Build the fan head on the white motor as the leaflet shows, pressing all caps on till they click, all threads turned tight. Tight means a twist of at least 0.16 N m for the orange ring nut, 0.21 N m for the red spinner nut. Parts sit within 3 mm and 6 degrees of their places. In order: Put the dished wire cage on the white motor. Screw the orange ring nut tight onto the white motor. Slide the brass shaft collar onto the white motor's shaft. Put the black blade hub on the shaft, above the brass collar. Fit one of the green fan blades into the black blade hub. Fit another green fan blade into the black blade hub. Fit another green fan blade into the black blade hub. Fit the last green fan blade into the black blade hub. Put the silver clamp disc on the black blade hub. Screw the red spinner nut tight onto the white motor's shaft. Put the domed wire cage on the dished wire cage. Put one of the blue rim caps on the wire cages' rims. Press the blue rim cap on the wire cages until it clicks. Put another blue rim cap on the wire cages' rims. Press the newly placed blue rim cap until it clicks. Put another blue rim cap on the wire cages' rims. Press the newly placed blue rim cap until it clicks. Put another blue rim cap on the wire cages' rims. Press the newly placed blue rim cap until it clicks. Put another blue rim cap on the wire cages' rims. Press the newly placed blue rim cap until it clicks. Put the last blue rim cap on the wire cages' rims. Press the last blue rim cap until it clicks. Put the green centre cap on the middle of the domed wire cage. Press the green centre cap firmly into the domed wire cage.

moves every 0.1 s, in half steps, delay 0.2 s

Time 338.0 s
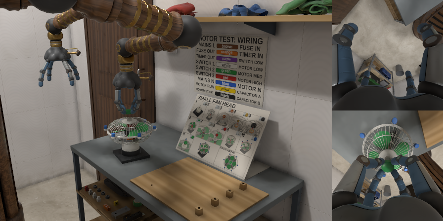C516 R455600595500600500439500421034t500474679i527500679m500528679r473500678e515510511 L357578661500600500577500436195t500610679i610500679m500390679r390500679e426474590

hold
hold
hold
R499500497
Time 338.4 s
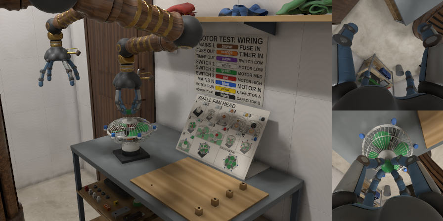C516 R456600594500600500439500421034t500474679i527500679m500528679r473500678e516510510 L357578661500600500577500436195t500610679i610500679m500390679r390500679e426474590

R501504498
R501508498
R499508497
R499508497
R501508498
